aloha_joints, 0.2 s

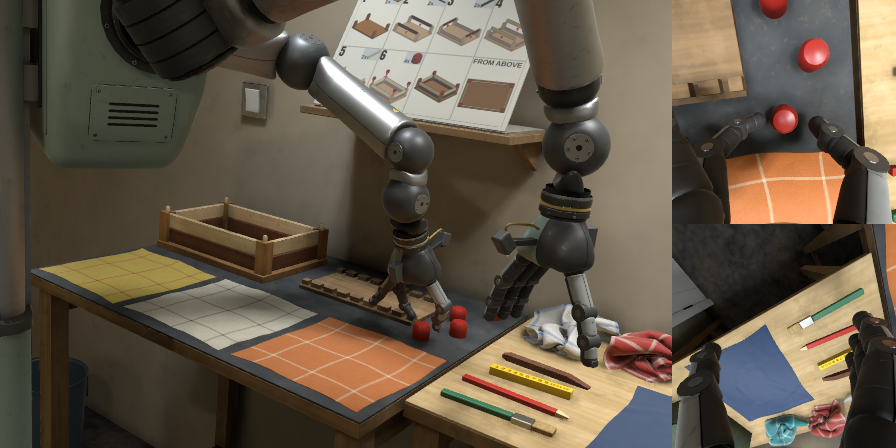R joints -52 133 27 104 -53 16 49, 508 -381 167, 0 0 -100, 0 100 0, 126, tips 0 -75 145, 23 74 147, 0 74 147, -23 74 147. L joints 85 -3 -115 73 -65 -18 -89, 585 -33 41, 33 8 -94, 22 -97 0, 43, tips 0 34 144, 23 -103 128, 0 -27 147, -23 -100 132. Torso joints 788. Base. Camera -138 -969 480, 48 85 -24, 88 -47 9
[1.482, -0.054, -2.014, 1.281, -1.134, -0.318, -1.553, 0.34, 0.000, 0.034, 0.144, 0.023, -0.103, 0.128, 0.000, -0.027, 0.147, -0.023, -0.100, 0.132, -0.912, 2.316, 0.478, 1.821, -0.917, 0.283, 0.849, 1.00, 0.000, -0.075, 0.145, 0.023, 0.074, 0.147, 0.000, 0.074, 0.147, -0.023, 0.074, 0.147, 0.788, 0.000, 0.000, 0.000]

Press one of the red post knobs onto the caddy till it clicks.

[1.472, -0.056, -2.021, 1.273, -1.123, -0.323, -1.558, 0.34, 0.000, 0.031, 0.144, 0.023, -0.103, 0.129, 0.000, -0.030, 0.146, -0.023, -0.102, 0.130, -0.912, 2.317, 0.478, 1.821, -0.917, 0.283, 0.849, 1.00, 0.000, -0.075, 0.145, 0.023, 0.074, 0.147, 0.000, 0.074, 0.147, -0.023, 0.074, 0.147, 0.788, 0.000, 0.000, 0.000]
